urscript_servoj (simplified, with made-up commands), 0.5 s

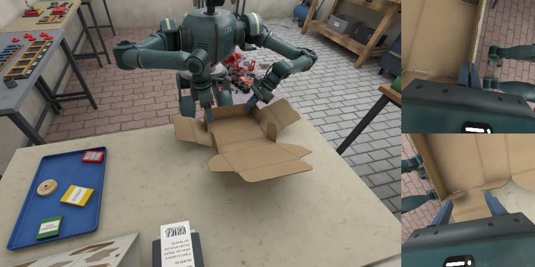R joints 101 37 -88 90 -77 88 -31, 506 -137 129, 5 18 -98, 100 -9 3, 74. L joints 70 46 -67 111 -84 72 -30, 426 73 52, 0 -56 -83, -100 0 0, 3. Torso joints 251. Base. Camera 1047 -304 618, -66 17 -73, 24 97 1
right: servoj([1.7642, 0.6499, -1.5406, 1.5700, -1.3479, 1.5414, -0.5484])
right: rq_move(83)
left: servoj([1.2132, 0.7980, -1.1694, 1.9358, -1.4665, 1.2599, -0.5217])
left: rq_move(249)
set_torso([0.251])
set_base([0.000, 0.000, 0.0000])

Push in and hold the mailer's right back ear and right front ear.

right: servoj([1.7146, 0.3406, -1.6322, 1.0625, -1.4514, 1.6269, -0.8420])
right: rq_move(13)
left: servoj([1.2025, 0.7985, -1.1704, 1.9323, -1.4631, 1.2495, -0.5286])
left: rq_move(255)
